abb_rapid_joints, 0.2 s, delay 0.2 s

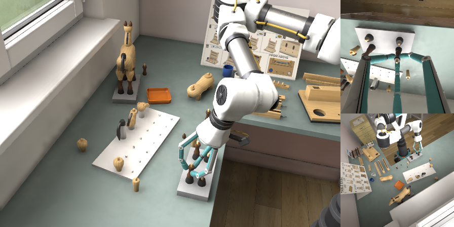R joints 104 21 -106 136 71 -88 53, 453 18 815, 28 -8 -96, 42 90 5, 13, tips 0 -12 198, 11 7 199, -12 7 200. Torso joints 249. Base. Camera 366 727 1535, 17 -78 -60, -97 -25 5
MoveAbsJ [104.1,21.0,-106.4,136.5,71.2,-87.9,52.6], vmax, fine, tool0;
g_MoveTo 13.0;
Set_thumb [0.0,-12.0,198.3];
Set_index [10.8,7.2,198.7];
Set_middle [-11.6,7.3,199.6];
Set_torso [249.0];
Set_base [0.0,0.0,0.0];

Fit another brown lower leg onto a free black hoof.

MoveAbsJ [112.3,28.6,-98.8,139.0,83.5,-89.7,45.4], vmax, fine, tool0;
g_MoveTo 28.1;
Set_thumb [0.0,-20.2,199.5];
Set_index [17.1,10.2,198.5];
Set_middle [-17.9,9.9,199.2];
Set_base [0.0,0.1,0.0];
